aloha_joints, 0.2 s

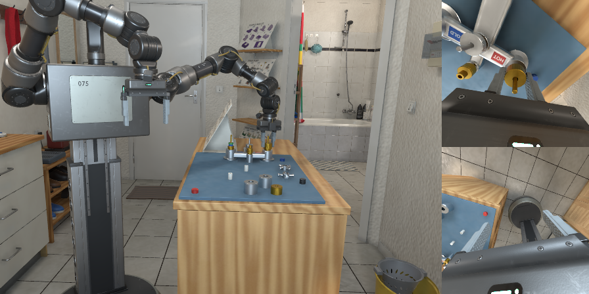R joints 141 -12 -121 91 -44 48 -161, 452 61 1144, 0 0 -100, 0 -100 0, 110. L joints 36 119 -78 89 -51 24 59, 118 774 950, 0 -1 -100, 22 98 -1, 40. Torso joints 734. Base. Camera 1456 -258 1292, -85 49 -21, 49 87 3
[0.623, 2.076, -1.370, 1.555, -0.894, 0.421, 1.024, 0.37, 2.458, -0.202, -2.118, 1.595, -0.763, 0.845, -2.803, 1.00, 0.734, 0.000, 0.000, 0.000]

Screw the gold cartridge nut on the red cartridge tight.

[0.517, 2.087, -1.359, 1.568, -0.796, 0.452, 0.571, 0.01, 2.457, -0.203, -2.119, 1.593, -0.763, 0.846, -2.804, 1.00, 0.734, 0.000, 0.000, 0.000]
